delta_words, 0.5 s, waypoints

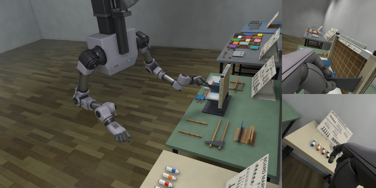R -196 870 984, 11 96 -27, 77 -25 -59, 30, tips 16 16 108, 24 77 110, 5 43 74, -11 40 66, -27 38 59. L 448 855 1575, 77 57 -30, -43 11 -90, 1, tips 15 -36 125, 21 -51 126, 5 -52 126, -12 -42 56, -28 -40 51. Base. Camera 1095, -5 49 87, 99 10 0

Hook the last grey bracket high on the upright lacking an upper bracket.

R right 0 close 1t500499500i500500500m500500500r500500500l500500500 L right 0 open 22t500508500i502486499m500488500r500502508l501502505 B500500500
